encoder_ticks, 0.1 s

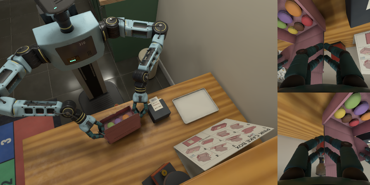R joints 105 45 -117 116 53 -43 -30, 547 -83 948, 60 33 -73, -51 86 -4, 0, tips 18 -5 131, 19 8 130, -19 7 131, -19 -6 130. L joints 91 62 -100 118 59 -44 -54, 549 159 949, 60 -33 -73, 52 85 4, 0, tips 18 6 131, 19 -7 131, -19 -7 131, -19 6 130. Torso joints 673. Base. Camera 804 -8 1795, -40 24 -89, 49 87 2
3246,2560,722,3368,2650,1561,1702,0,18,-5,131,19,8,130,-19,7,131,-19,-6,130,3078,2753,909,3386,2723,1544,1439,0,18,6,131,19,-7,131,-19,-7,131,-19,6,130,673,0,0,2048

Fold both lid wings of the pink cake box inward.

3202,2511,756,3397,2520,1412,1926,0,18,5,126,19,-6,123,-19,-10,123,-19,9,123,3040,2721,926,3440,2535,1441,1701,0,18,-5,126,19,8,123,-19,8,123,-19,-8,124,672,0,0,2048
